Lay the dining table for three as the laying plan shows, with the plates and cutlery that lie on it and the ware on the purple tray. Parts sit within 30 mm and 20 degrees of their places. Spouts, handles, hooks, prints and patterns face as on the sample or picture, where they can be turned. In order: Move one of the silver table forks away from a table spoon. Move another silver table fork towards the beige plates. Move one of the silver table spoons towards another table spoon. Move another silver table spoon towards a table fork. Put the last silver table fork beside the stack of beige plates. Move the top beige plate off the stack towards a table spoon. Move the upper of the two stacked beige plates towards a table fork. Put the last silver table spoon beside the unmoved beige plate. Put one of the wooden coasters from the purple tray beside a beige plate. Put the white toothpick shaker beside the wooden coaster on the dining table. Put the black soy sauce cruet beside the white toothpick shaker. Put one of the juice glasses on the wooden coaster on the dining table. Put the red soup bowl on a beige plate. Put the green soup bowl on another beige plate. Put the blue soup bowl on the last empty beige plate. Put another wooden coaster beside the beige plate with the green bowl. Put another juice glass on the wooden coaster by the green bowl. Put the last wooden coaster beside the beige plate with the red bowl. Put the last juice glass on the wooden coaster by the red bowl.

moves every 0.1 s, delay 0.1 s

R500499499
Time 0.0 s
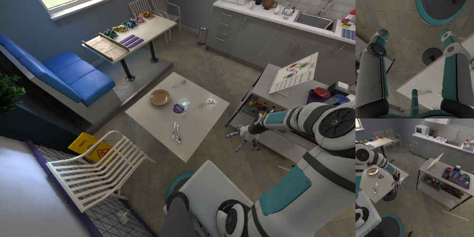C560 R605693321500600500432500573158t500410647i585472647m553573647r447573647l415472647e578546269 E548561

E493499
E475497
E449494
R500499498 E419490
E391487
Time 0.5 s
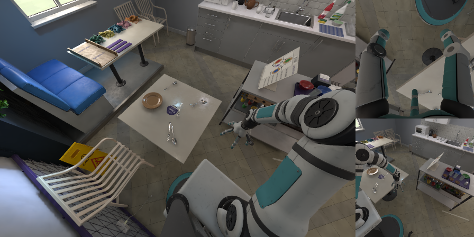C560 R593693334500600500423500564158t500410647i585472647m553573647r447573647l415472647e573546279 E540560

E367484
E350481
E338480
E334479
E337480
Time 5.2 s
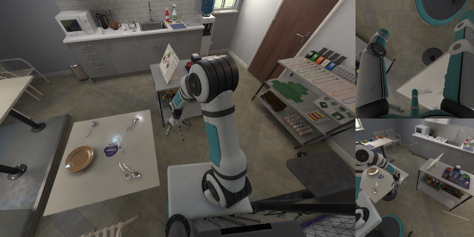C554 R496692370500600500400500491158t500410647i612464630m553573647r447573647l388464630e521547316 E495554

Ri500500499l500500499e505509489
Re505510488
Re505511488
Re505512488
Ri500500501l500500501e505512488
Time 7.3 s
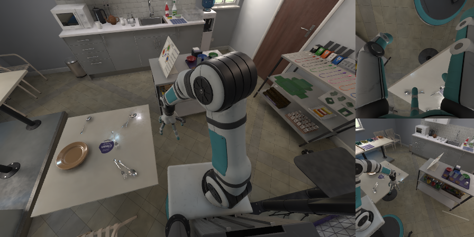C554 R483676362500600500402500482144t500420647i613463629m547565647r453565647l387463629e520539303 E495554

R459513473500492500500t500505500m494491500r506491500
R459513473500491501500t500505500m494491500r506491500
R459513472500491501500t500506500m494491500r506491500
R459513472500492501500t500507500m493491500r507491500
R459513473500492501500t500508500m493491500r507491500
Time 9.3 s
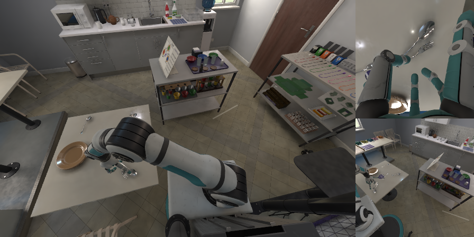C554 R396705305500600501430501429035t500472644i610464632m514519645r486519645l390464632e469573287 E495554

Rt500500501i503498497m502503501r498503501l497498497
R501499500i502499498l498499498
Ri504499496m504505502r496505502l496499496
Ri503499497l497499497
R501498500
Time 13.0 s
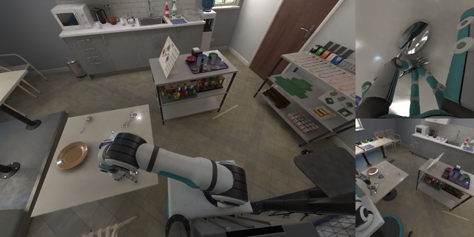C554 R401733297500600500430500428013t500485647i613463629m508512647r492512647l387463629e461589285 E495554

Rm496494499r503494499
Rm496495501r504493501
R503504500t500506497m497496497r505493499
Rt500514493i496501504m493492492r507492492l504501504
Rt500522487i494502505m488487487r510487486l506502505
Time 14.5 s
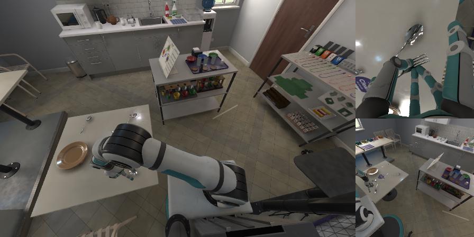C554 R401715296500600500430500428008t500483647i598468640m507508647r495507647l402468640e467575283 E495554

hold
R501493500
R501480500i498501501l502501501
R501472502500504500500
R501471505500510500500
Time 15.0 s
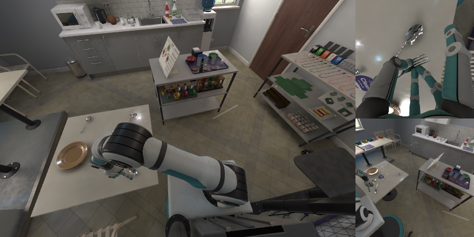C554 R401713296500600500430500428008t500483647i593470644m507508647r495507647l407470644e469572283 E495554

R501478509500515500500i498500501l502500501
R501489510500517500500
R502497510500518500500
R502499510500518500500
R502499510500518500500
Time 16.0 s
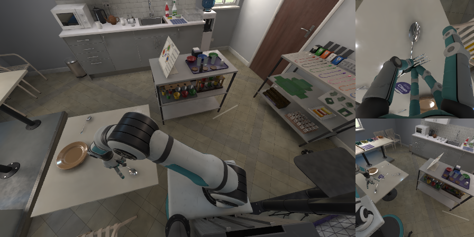C554 R402702306500600500402500478008t500483647i590470645m507508647r495507647l410470645e473568287 E495554

R502499510500518500500
R502499510500518500500
R501499510500518500500
R501498510500518500500
R502499510501518500500
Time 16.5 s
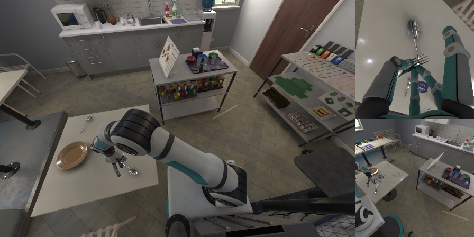C554 R402702312500600500401500516008t500483647i590470645m507508647r495507647l410470645e473568290 E495554

R502499510501518500500
R501498510500518500500
R501498510500517500500
R502499510500517500500
R502499510500518500500
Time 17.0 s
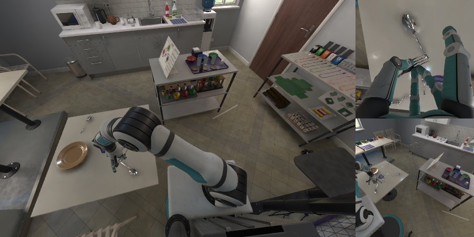C554 R402702318500600500412500548008t500483647i590470645m507508647r495507647l410470645e473569293 E495554

R502499510500518500500
R502499509500518500500
R502499509501518500500
R501498510501518500500
R501498510500518500500
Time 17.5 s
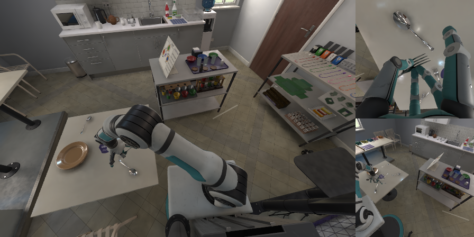C554 R403702323500600500431500573008t500483647i590470645m507508647r495507647l410470645e474571296 E495554

R502499510500518501500
R502500510500517500500
R502502510500517500500
R502512508500516500500
R501527506500513500500
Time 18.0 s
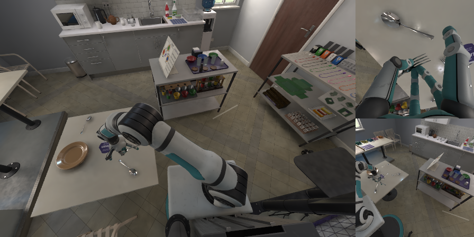C554 R403702330500600500463500593008t500483647i590470645m507508647r495507647l410470645e474572299 E495554

R501538504501509500500
R501542502
R502541500
R501537500500500501500
R501530499
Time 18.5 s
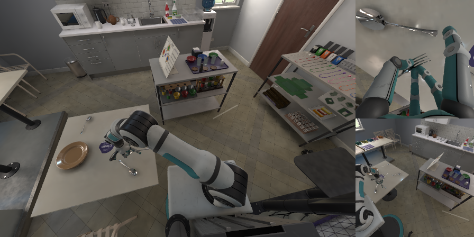C554 R403722332501600500476500597008t500483647i590470645m507508647r495507647l410470645e468586302 E495554

R502521499
R501512499
hold
hold
hold
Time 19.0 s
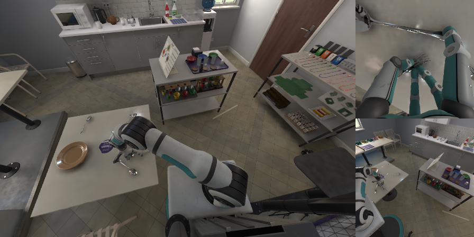C554 R403733332500600500476500597008t500483647i590470645m507508647r495507647l410470645e466594303 E495554

Rr510486488
Rt500515490i506498497m492491491r506492492l494498497
Rt500501497i516495490m502504497r496505498l484495490
Rt500491499i515495490m507511499r492511499l485495490
Rt500488500i512496491m510513500r490513500l488496491
Rt500489502i509497493m509512502r491513502l491497493
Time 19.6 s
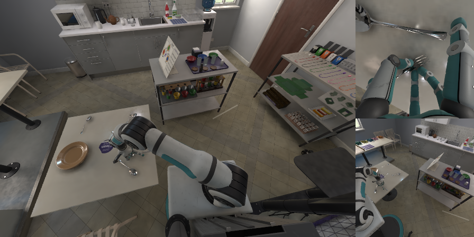C554 R403733332500600500476500597021t500479645i604466637m510514645r490513645l396466637e466594303 E495554

Rt500496501i507498494m504506501r495507502l493498494
hold
R501497499t500501500
R501487499i502499498l498499498
R502476500
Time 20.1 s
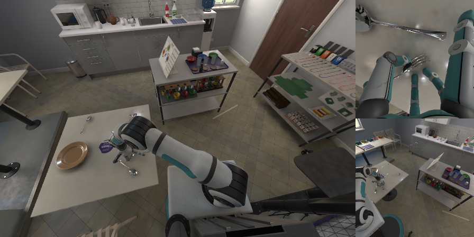C554 R403733332500600500476500597040t500472647i611464631m516522647r484522647l389464631e466594303 E495554

R508466502
R517462504i501500499l499500499
R531472509
R544487513500499499500
R551494516
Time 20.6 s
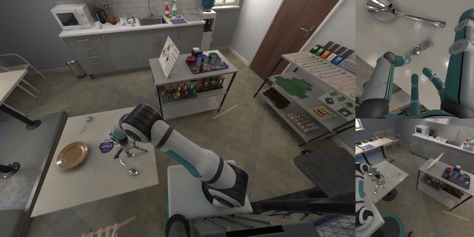C554 R413717335500600500476499597039t500472647i612464630m516522647r484522647l389464630e472578304 E495554

R551495516500499500500l498499498
R551495515i502499498
R551494515
R551494515500499499500l499500499
R551495516
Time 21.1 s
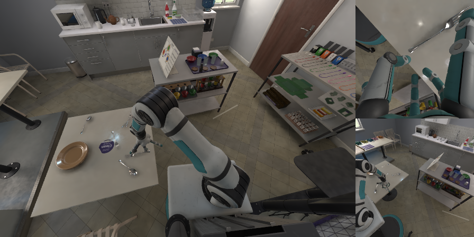C554 R441714344500600500475500597039t500472647i613463629m516522647r484522647l387463629e484567310 E495554

R551495516500499500500
R550494515
R550494515
R551495515500499499500
R551495516
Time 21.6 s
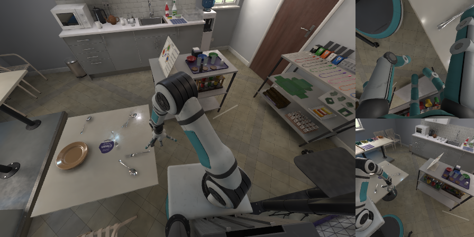C554 R465712353499600500473500596039t500472647i613463629m516522647r484522647l389464631e498559317 E495554

R550495515
R550494515501499499500
R551494515
R551494516500499500500
R550495515
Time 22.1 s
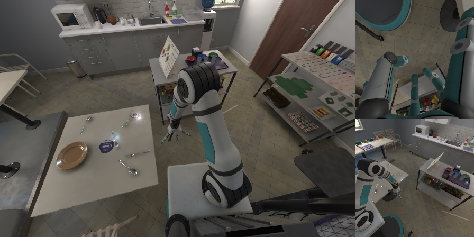C554 R492710362500600500471500596039t500472647i613463629m516522647r484522647l389464631e513555323 E495554

R550495515
R550495515500499499500
R550495515
R547495514
R538496511
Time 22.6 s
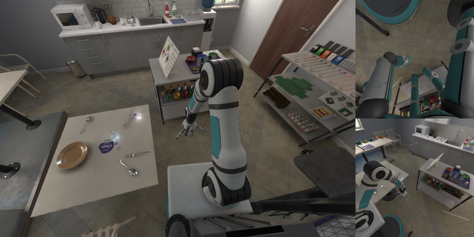C554 R519707371499600500470500595039t500472647i613463629m516522647r484522647l389464631e530553327 E495554

R527497508501499499500
R514498504
R505498501
hold
hold
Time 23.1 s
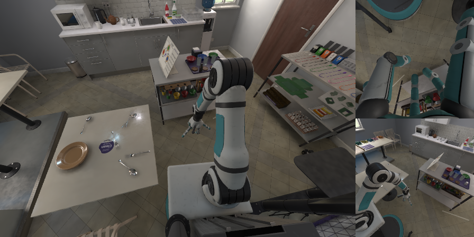C554 R532706375500600500469500595039t500472647i613463629m516522647r484522647l389464631e536553328 E495554

R500500499
hold
R500500499
hold
R501500499
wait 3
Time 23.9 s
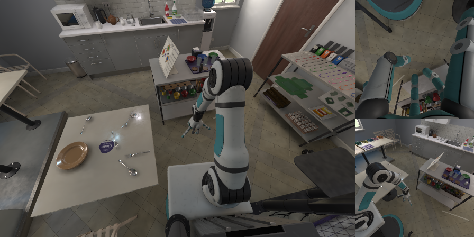C554 R531707375500600500469500595039t500472647i613463629m516522647r484522647l389464631e536553328 E495554

B502501503
B510506512
B520513524
B529519536
B537524545
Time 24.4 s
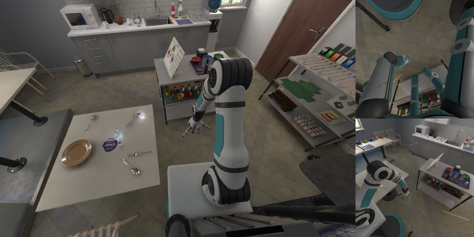C554 R531706375500600501469499595039t500472647i613463629m516522647r484522647l389464631e537553328 E495554

B542528551
B544531555
B544531556
B542528553
B537524547
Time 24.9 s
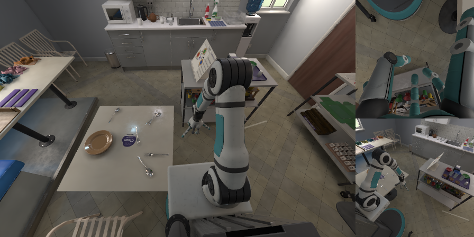C554 R532707375500600500469500595039t500472647i613463629m516522647r484522647l389464631e540553325 E495554

B530520538
B521514527
B511507514
B505501507
B506495510
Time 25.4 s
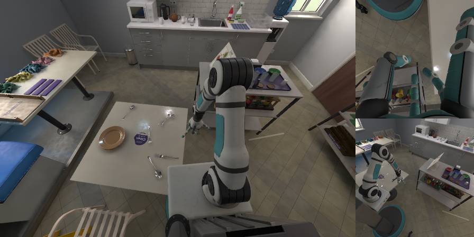C554 R532706374501600500469500595039t500472647i613463629m516522647r484522647l389464631e537553327 E495554

B513491521
B522487533
B529483543
B535479552
B540476560
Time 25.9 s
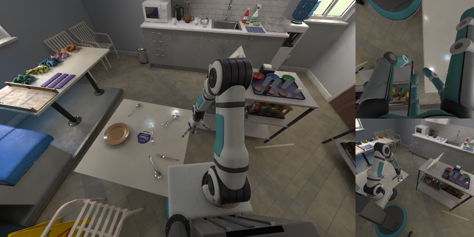C554 R532706375500600501469500595039t500472647i613463629m516522647r484522647l389464631e537553329 E495554

B544474567
B548473573
B550472576
B551471577
B551471577
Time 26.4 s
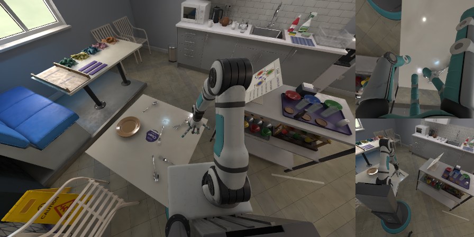C554 R531707375500600500469500595039t500472647i613463629m516522647r484522647l389464631e536553328 E495554

B550471576
B548473573
R500499498 B544475567
B539477560
B534480552
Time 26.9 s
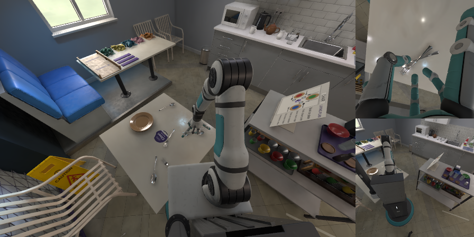C554 R531707374500600500469500595039t500472647i613463629m516522647r484522647l389464631e536553325 E495554

B528483543
B521487533
B514491522
B506496511
hold
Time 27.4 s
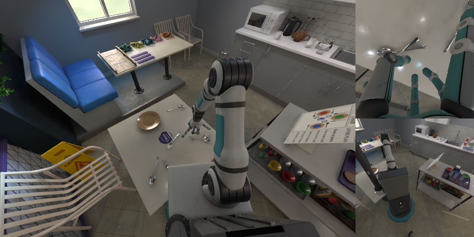C554 R531707374500600500469500595039t500472647i613463629m516522647r484522647l389464631e536553327 E495554

hold
hold
hold
hold
hold
